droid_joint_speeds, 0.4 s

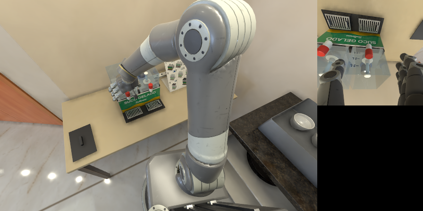R joints -1 19 29 119 -37 21 -62, 580 264 307, 42 21 -88, -37 93 5, 150, tips 0 -86 179, 30 92 177, 0 87 179, -30 92 177. Torso joints 823. Base. Camera 11 146 921, 56 -8 -82, -15 -99 0

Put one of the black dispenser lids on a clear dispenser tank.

[0.05, -0.04, 0.07, -0.02, 0.05, 0.07, -0.07, 0.07, 0.000, 0.021, -0.004, 0.000, -0.026, 0.001, 0.000, -0.027, 0.001, 0.000, -0.026, 0.001, 0.000, 0.000, 0.000, 0.000]
